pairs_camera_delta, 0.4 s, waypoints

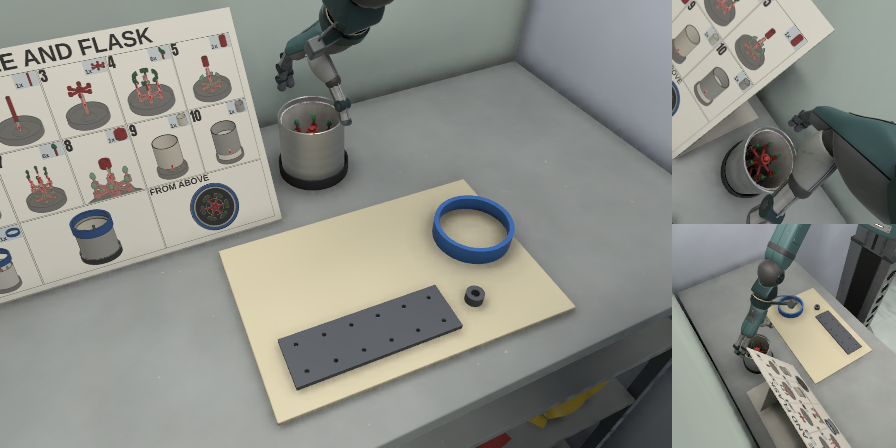R -33 -179 796, 5 73 69, -65 -50 57, 96, tips 15 -24 116, 21 118 117, 4 119 118. Base. Camera 573, -1 -70 -72

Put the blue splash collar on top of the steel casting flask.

position x=+2 y=-1 z=-5 rotation rx=-0.1 ry=+0.1 rz=-0.1 thumb thumb_x=+0 thumb_y=-2 thumb_z=-2 index index_x=+0 index_y=+2 index_z=-1 middle middle_x=+0 middle_y=+2 middle_z=-1 | base forward=+0 left=+0 turn_left=+0.0
